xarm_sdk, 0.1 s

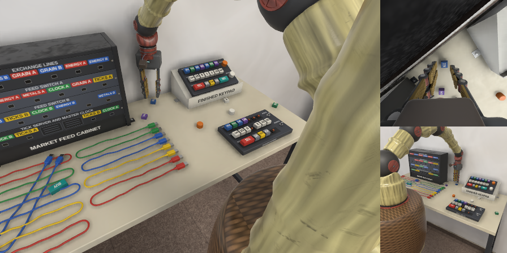R 774 178 56, -1 1 -100, -36 -93 -1, 36. Base. Camera -57 274 570, 72 -24 -65, -29 -96 3
arm.set_servo_cartesian([773.5, 177.5, 55.7, -179.7, 0.5, -20.8])
arm.set_gripper_position(229)
base.move(0.0, 0.0, 0.0)

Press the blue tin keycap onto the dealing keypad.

arm.set_servo_cartesian([774.5, 176.5, 53.6, -179.8, 0.5, -20.8])
arm.set_gripper_position(232)
base.move(0.2, -0.2, 0.0)
